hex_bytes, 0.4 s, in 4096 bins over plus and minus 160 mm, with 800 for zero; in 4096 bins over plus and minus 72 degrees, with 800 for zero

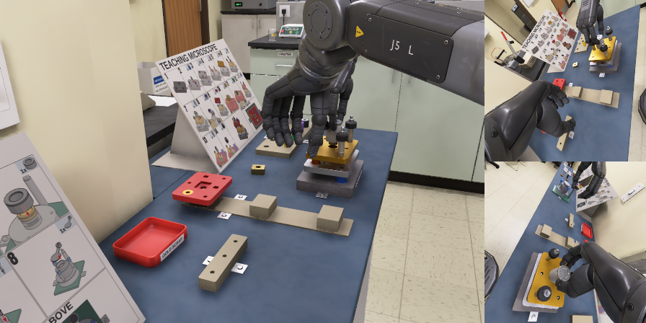R 197 297 901, 0 100 0, -61 0 -79, 27, tips 16 25 124, 23 66 125, 6 67 125, -10 42 56, -22 42 51. L 89 237 620, 0 100 0, 38 0 -92, 36, tips 15 -21 124, 21 -72 125, 4 -72 125, -12 -73 122, -27 -75 109. Base. Camera 439, -1 40 92, 100 2 0

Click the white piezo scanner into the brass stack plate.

8007FA830800800800DEA800800800800800800800800800800800800800800800800800800800800800A0A800800800800800800800800800800800800800800800800800800
